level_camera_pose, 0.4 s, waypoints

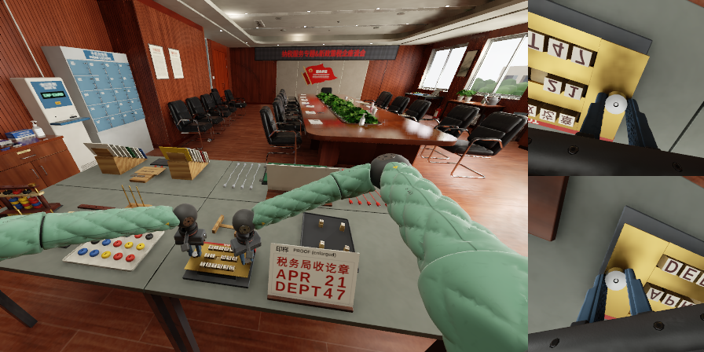R -68 668 494, 0 100 0, -89 0 -46, 25. L -292 668 525, 0 100 0, -100 0 3, 27. Camera 724, 0 49 87, 100 0 0
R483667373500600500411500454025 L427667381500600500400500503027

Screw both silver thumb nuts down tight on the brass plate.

R483667374500600500407500536000 L427667381500600500440500580000
